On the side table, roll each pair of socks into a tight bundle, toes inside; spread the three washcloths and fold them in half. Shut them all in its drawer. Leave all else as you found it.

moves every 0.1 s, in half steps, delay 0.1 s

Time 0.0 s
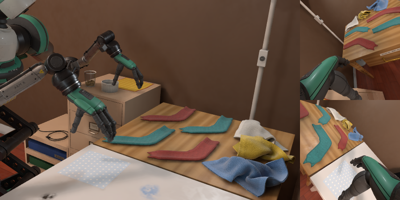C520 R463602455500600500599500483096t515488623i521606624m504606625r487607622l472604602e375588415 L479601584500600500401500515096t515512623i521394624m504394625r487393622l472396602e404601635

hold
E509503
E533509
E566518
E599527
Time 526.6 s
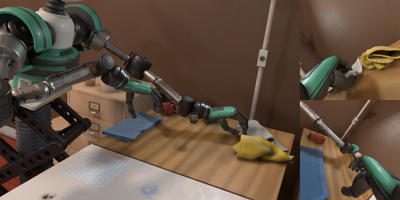C520 R501597490525596509591474533060t515509625i521584625m504584625r488585621l472587609e413567413 L590619509567574491427568510001t517457621i521440625m504441624r487442621l472440609e491581584

L500500500t501490496m500504499r500502500l500502500
hold
Li500510497
Lt501489496r500501500
Li500511497l500501500
Lm500503499r500501500
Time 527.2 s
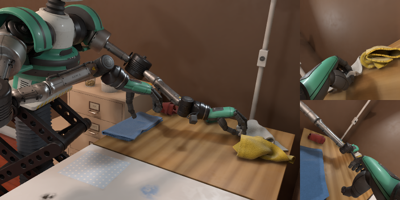C520 R501597490525596509591474533060t515509625i521584625m504584625r488585621l472587609e413567413 L590619509567574491427568510000t517457621i521441625m504443624r487445622l472443609e491581584

Lt500488495m500504499r500501500l500501500
Li499512496r500502500l500501500
L498498500
L500486502500502502500t500487495m500504498
L501474504501504504500l501501500
L501466504501506506500
L500464502502506508500
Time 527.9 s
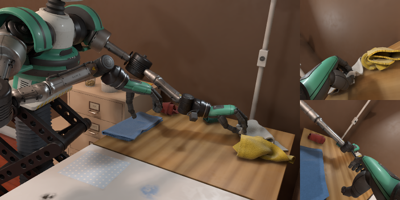C520 R501597490525596509591474533060t515509625i521584625m504584625r488585621l472587609e413567413 L590616510565575490426566512000t517457622i521440626m504443624r487446622l472444609e492579587

L503454504502508510500m500504499
L501444504502512510500
L501438506502514510500r500501500e517460531
L501438506502514512500t501486494m501505498e518456529
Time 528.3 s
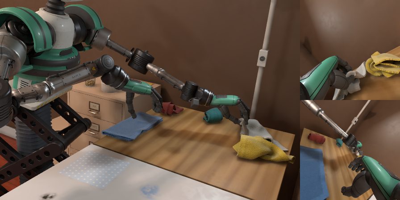C520 R501597490525596509591474533060t515509625i521584625m504584625r488585621l472587609e413567413 L590605510559579486423561518000t517457622i521440626m504443625r487446622l473445609e495573593

L501438506504514511500i499513495l500501500e515456523
L501440504504514511500e512458520
L501436504502514510500m500504498e512456518
L501438504502514512500
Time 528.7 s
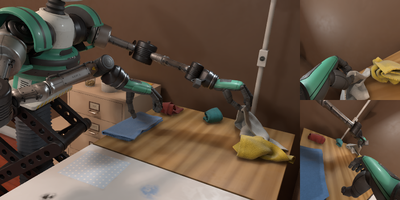C520 R501596490525596509591474533060t515509625i521584625m504584625r488585621l472587609e413567413 L590594511552584483421555527000t517457622i521441625m505444625r487447622l473445609e497566596

L501438506504514511500
L501440504504512509500
L501462504501508506500
hold
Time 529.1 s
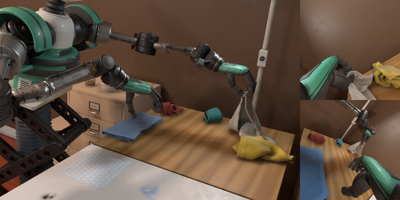C520 R501597490525596509591474533060t515509625i521584625m504584625r488585621l472587609e413567413 L590581511544588480420548536000t517457622i520441625m504444624r487447622l473446609e499557599

hold
hold
hold
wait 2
L498502500
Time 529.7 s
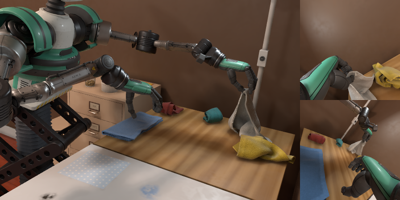C520 R501597490525596509591474533060t515509625i521584625m504584625r488585621l472587609e413567413 L590579512543588480420547538000t517457622i520441625m504444624r487447622l473446609e499556599

hold
L500500500
hold
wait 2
L496472501502504502500
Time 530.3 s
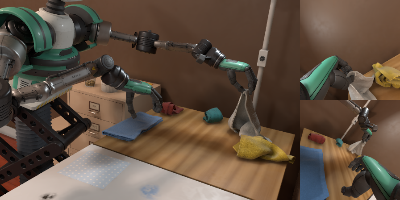C520 R501597490525596509591474533060t515509625i521584625m504584625r488585621l472587609e413567413 L590580512543588480420547538000t517457622i520441625m504444624r487447622l473446609e499556599

L492444502503510504500
L490430502503512504500
L488432502501512504500
L490432502501512504500e501462506
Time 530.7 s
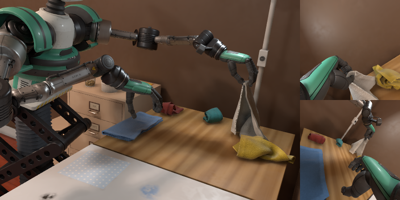C520 R501597490525596509591474533060t515509625i521584625m504584625r488585621l472587609e413567413 L588571512540589479422545543000t517457622i520441625m504444624r487447622l473446609e500552600

L490434502503512504500
L490434502503512504500
L490434500501512504500
L492434500501512504500
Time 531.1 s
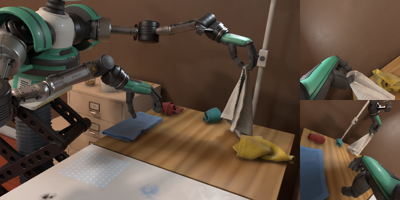C520 R501597490525596509591474533060t515509625i521584625m504584625r488585621l472587609e413567413 L586555512535591476425542551000t517457622i520441625m504444624r487447622l473446609e500543600

L488434501502512502500
L470442494503514504500
L450452486503514505500
L441456482505514505500
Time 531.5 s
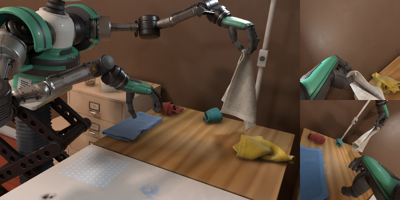C520 R501597490525596509591474533060t515509625i521584625m504584625r488585621l472587609e413567413 L582543511531592474429540558000t517457622i520441625m504444624r487447622l473446609e500539599

L441456482505516503500e497474505
L441456482505516505500
L441460482505514505500
L443472479503512504500
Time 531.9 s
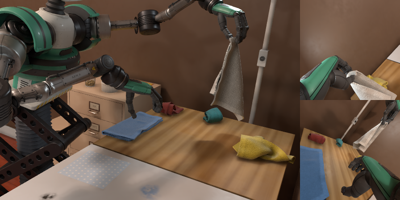C520 R501597490525596509591474533060t515509625i521584625m504584625r488585621l472587609e413567413 L568533507524594475436535568000t518457622i520441625m504444624r487447622l473446609e499533599

L443486479503508504500
L444494479503506504500
L444494479502506502500
L443496479502508502500
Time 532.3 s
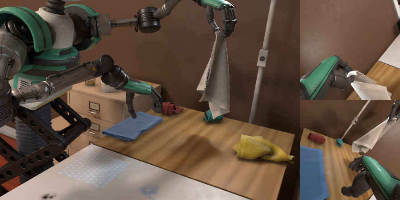C520 R501597490525596509591474533060t515509625i521584625m504584625r488585621l472587609e413567413 L555530502521595475439532573000t518457622i520441625m504444624r487447622l473446609e499532600

L447496482501506504500
L467498489501504504500
hold
hold
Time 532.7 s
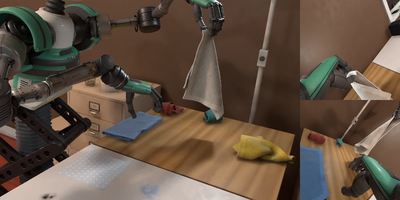C520 R501597490525596509591474533060t515509625i521584625m504584625r488585621l472587609e413567413 L546530499519595476441531575000t518457622i520441625m504444624r487447622l473446609e499532599

hold
hold
hold
hold
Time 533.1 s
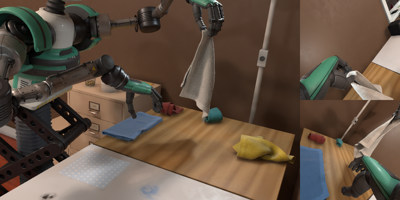C520 R501597490525596509591474533060t515509625i521584625m504584625r488585621l472587609e413567413 L547530499518595476441531575000t518457622i520441625m504444624r487447622l473446609e499532599

hold
hold
hold
L498498500
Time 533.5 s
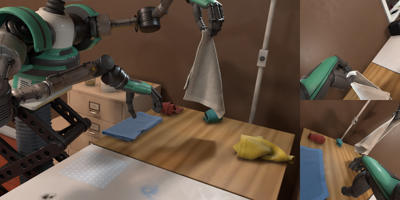C520 R501597490525596509591474533060t515509625i521584625m504584625r488585621l472587609e413567413 L547530499518595476441531575000t518457622i520441625m504444624r487447622l473446609e499532599

hold
hold
hold
hold
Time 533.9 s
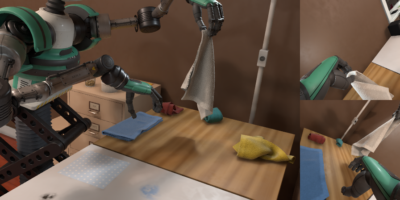C520 R501597490525596509591474533060t515509625i521584625m504584625r488585621l472587609e413567413 L546530499518595476441531575000t518457622i520441625m504444624r487447622l473446609e499532599

hold
hold
hold
hold
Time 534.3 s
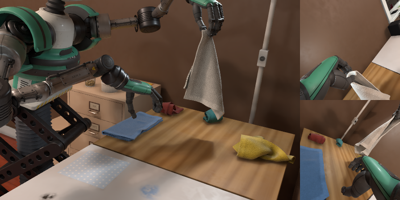C520 R501597490525596509591474533060t515509625i521584625m504584625r488585621l472587609e413567413 L546530499518595476441531575000t518457622i520441625m504444624r487447622l473446609e499532599

hold
hold
hold
hold
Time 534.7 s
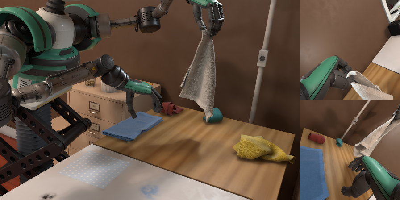C520 R501597490525596509591474533060t515509625i521584625m504584625r488585621l472587609e413567413 L546530499518595476441531575000t518457622i520441625m504444624r487447622l473446609e499532599

hold
hold
hold
hold
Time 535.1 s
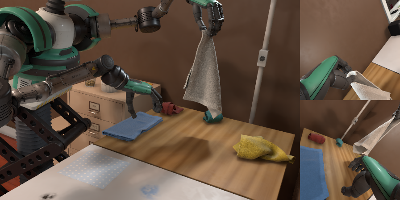C520 R501597490525596509591474533060t515509625i521584625m504584625r488585621l472587609e413567413 L546530499518595476441531575000t518457622i520441625m504444624r487447622l473446609e499532599

hold
hold
hold
hold
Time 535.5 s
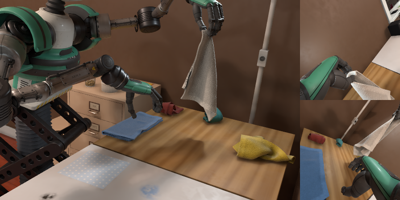C520 R501597490525596509591474533060t515509625i521584625m504584625r488585621l472587609e413567413 L546530499518595476441531575000t518457622i520441625m504444624r487447622l473446609e499532599

hold
hold
hold
hold
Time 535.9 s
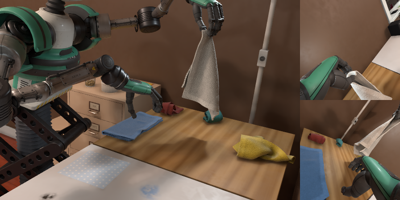C520 R501597490525596509591474533060t515509625i521584625m504584625r488585621l472587609e413567413 L546530499518595476441531575000t518457622i520441625m504444624r487447622l473446609e499532599

hold
hold
hold
hold
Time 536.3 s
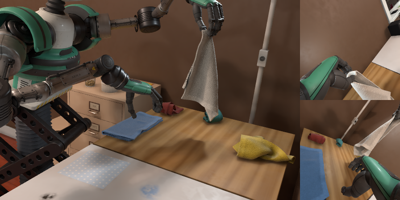C520 R501597490525596509591474533060t515509625i521584625m504584625r488585621l472587609e413567413 L546530499518595476441531575000t518457622i520441625m504444624r487447622l473446609e499532599

hold
hold
hold
hold
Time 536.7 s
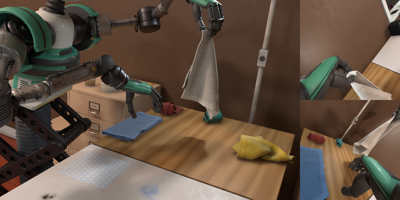C520 R501597490525596509591474533060t515509625i521584625m504584625r488585621l472587609e413567413 L546530499518595476441531575000t518457622i520441625m504444624r487447622l473446609e499532599

hold
hold
hold
hold
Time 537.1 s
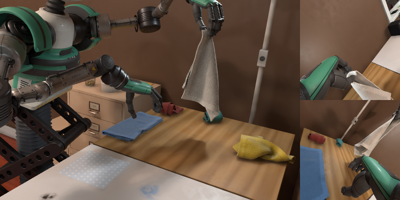C520 R501597490525596509591474533060t515509625i521584625m504584625r488585621l472587609e413567413 L546530499518595476441531575000t518457622i520441625m504444624r487447622l473446609e499532599

hold
hold
hold
hold
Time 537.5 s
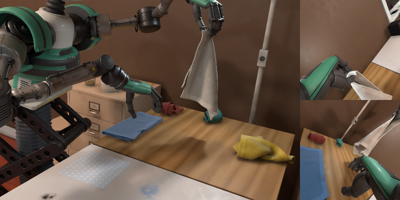C520 R501597490525596509591474533060t515509625i521584625m504584625r488585621l472587609e413567413 L546530499518595476441531575000t518457622i520441625m504444624r487447622l473446609e499532599

hold
hold
hold
hold
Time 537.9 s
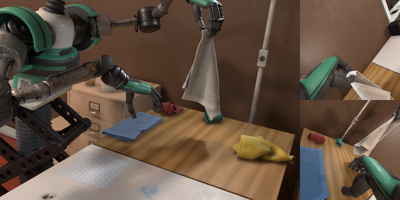C520 R501597490525596509591474533060t515509625i521584625m504584625r488585621l472587609e413567413 L546530499518595476441531575000t518457622i520441625m504444624r487447622l473446609e499532599

hold
hold
hold
hold
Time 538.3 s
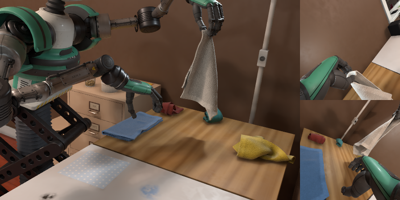C520 R501597490525596509591474533060t515509625i521584625m504584625r488585621l472587609e413567413 L546530499518595476441531575000t518457622i520441625m504444624r487447622l473446609e499532599

hold
hold
hold
hold
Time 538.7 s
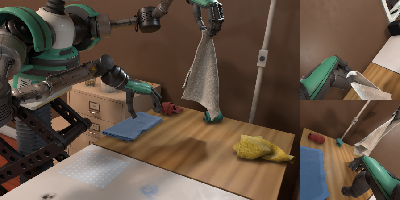C520 R501597490525596509591474533060t515509625i521584625m504584625r488585621l472587609e413567413 L546530499518595476441531575000t518457622i520441625m504444624r487447622l473446609e499532599

hold
hold
hold
hold
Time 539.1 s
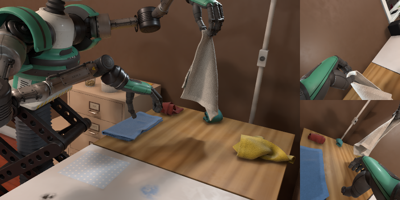C520 R501597490525596509591474533060t515509625i521584625m504584625r488585621l472587609e413567413 L546530499518595476441531575000t518457622i520441625m504444624r487447622l473446609e499532599

hold
hold
hold
hold
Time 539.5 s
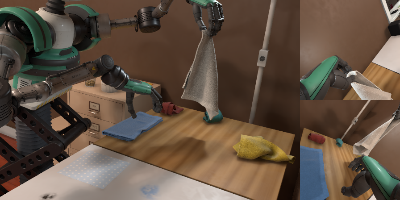C520 R501597490525596509591474533060t515509625i521584625m504584625r488585621l472587609e413567413 L546530499518595476441531575000t518457622i520441625m504444624r487447622l473446609e499532599

hold
hold
hold
hold
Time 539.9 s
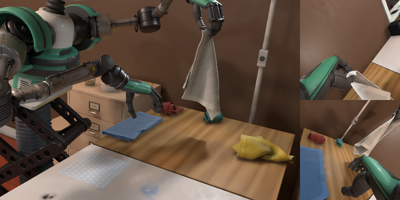C520 R501597490525596509591474533060t515509625i521584625m504584625r488585621l472587609e413567413 L546530499518595476441531575000t518457622i520441625m504444624r487447622l473446609e499532599

hold
hold
hold
hold
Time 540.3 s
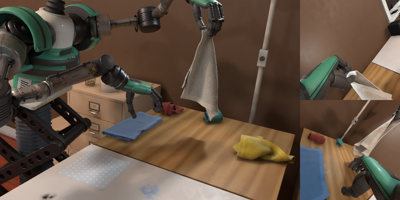C520 R501597490525596509591474533060t515509625i521584625m504584625r488585621l472587609e413567413 L546530499518595476441531575000t518457622i520441625m504444624r487447622l473446609e499532599

hold
hold
hold
hold
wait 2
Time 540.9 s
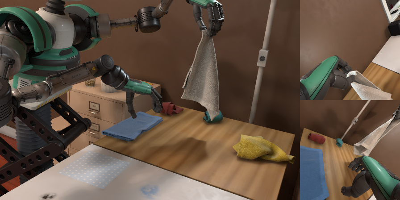C520 R501597490525596509591474533060t515509625i521584625m504584625r488585621l472587609e413567413 L546530499518595476441531575000t518457622i520441625m504444624r487447622l473446609e499532599

hold
hold
hold
hold
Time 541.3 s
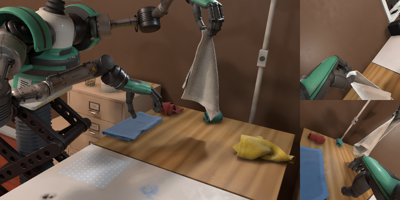C520 R501597490525596509591474533060t515509625i521584625m504584625r488585621l472587609e413567413 L546530499518595476441531575000t518457622i520441625m504444624r487447622l473446609e499532599

hold
hold
hold
hold
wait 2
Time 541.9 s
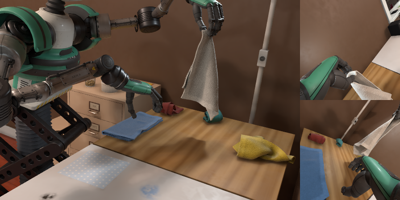C520 R501597490525596509591474533060t515509625i521584625m504584625r488585621l472587609e413567413 L546530499518595476441531575000t518457622i520441625m504444624r487447622l473446609e499532599

hold
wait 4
R504496499512506498500t500501500i500499500r500499500l500499500
R507494496525512493500t500506500i500497500m500499500r500498500l500498500
R507492496530516490500t500502500i500498500m500498500r500498500
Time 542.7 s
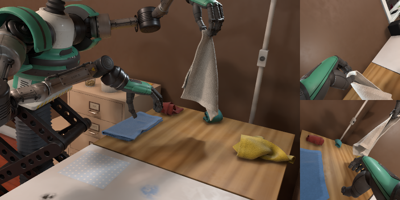C520 R502596490528595516591469527058t515510625i521583625m504584625r488584621l473586609e410567412 L546530499518595476441531575000t518457622i520441625m504444624r487447622l473446609e499532599

R508492498530516490500t500505500i500497500r500497500l500498500
R510492498529514490500t500500499i500499500r500498500
R510494498529514490500t500504500i500498500r500498500l500498500
R510494498530516490500t500509499i500495500m500497500
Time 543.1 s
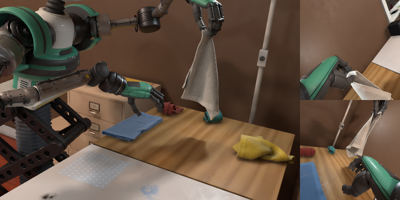C520 R504594490537587533590458509053t515514624i521581625m504582625r488582621l473583609e404568412 L546530499518595476441531575000t518457622i520441625m504444624r487447622l473446609e499532599

R508494498530516490500t500501500i500499500r500498500l500498500
R508494498529514490500t500498500l500499500
R510494498529514490500t500496500i500501500m500498500r500498500l500499500e483524508
R510496500530516490500l500499500e484532513 Le499494504
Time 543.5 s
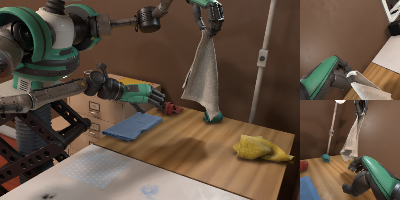C520 R506593490547577544587452491048t515516624i521579625m504580625r488580621l473582609e401571413 L546530499518595476441531575000t518457622i520441625m504444624r487447622l473446609e499532599

R510496500530516490500t500501500i500498500m500498500r500498500l500498500e482542520
R508494500530516490500t500504500i500498500m500499500
R508494500529514490500t500502500i500498500m500498500r500498500l500498500
R508494500529514490500t500504500i500498500m500499500
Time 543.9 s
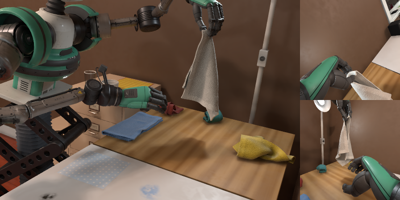C520 R509591491559559555580450468045t515518624i521577625m504577625r488578621l472580609e395582419 L546530499518595476441531575000t518457622i520441625m504444624r487447622l473446609e499531600

R510494500530516490500t500509499i500495499m500497500r500498500l500498500
R511496502530516490500t500501500i500498500m500500501
R509494502529514490500t500506500i500496500m500498500r500498500l500498500
R509494502529514490500t500496501i500501500
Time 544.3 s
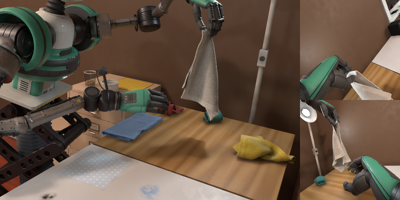C520 R511589491568544559573453451038t515522624i521574625m504576625r488576621l472578609e391593427 L546530499518595476441531575000t518457622i520441625m504444624r487447622l473446609e499531600

R511494502530516490500t500498501i500499500m500498500r500498500l500498500e481558575
R511494502530516490500e483554583
R511494502529514490500t500501500i500499500m500498500r500498500l500498500
R511494504529514490500t500505499i500499500m500499500
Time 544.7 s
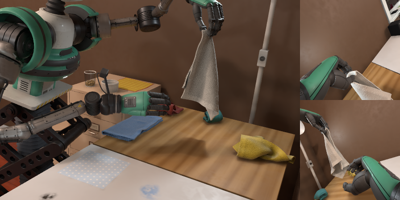C520 R514588491577526559564460434038t515520625i521573625m504574625r488574621l472576609e387605443 L546530499518595476441531575000t518457622i520441625m504444624r487447622l473446609e499531600

R511494504530516490500t500502500i500498500m500498500r500498500l500498500
R509496504530516490500t500504499
R509494502529516490500t499500500m500498500r500498500l500498500e494522606
R511494502529514492500t500503500i500499500e501512594
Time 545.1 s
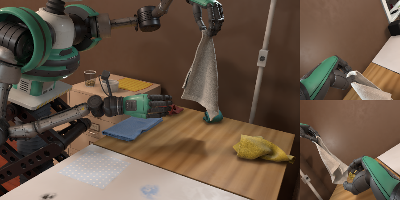C520 R516586491585505552551474418032t515525624i521571625m504572625r488572621l472574609e384615471 L546530499518595476441531575000t518457622i520441625m504444624r487447622l473446609e499531600

R511494504529512490500t500507499i500497499m500498499e504506589
R507496503517508494500t500499500i500499500m500499500e506502538
R500498502506504499500e509502474
Re511500436
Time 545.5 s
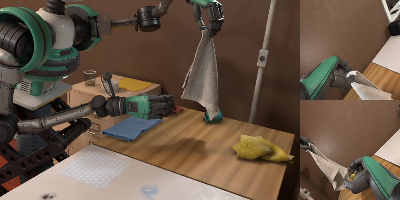C520 R518585492588495547545483412028t515527624i521569625m504570625r488571621l472573609e385615482 L546530499518595475441531575000t518457622i520441625m504444624r487447622l473446609e499531600

Re515496427
R500500500e519492425
R502500502505502497500t500502500i500499500m500499500r500499500l500499500e518496457
R507498503517508494500t501506499i500497499m500498499e512504516
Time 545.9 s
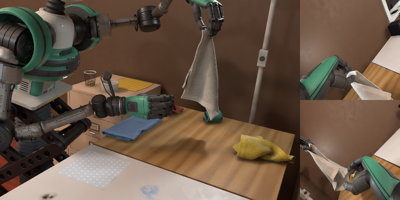C520 R518585491589494546544483412031t515524624i521570625m504570625r488571621l472573609e388615468 L546530499518595476441531575000t518457622i520441625m504444624r487447622l473446609e499531600

R509494504527512492500t500501500i500499500m500499500r500498500l500498500
R509492506530514490500t500505499i500497500m500498500e514508556
R507494505523512491500t500498501i500500501m500500501e517506531
R505498503511506496500t500503500i500499500m500499500
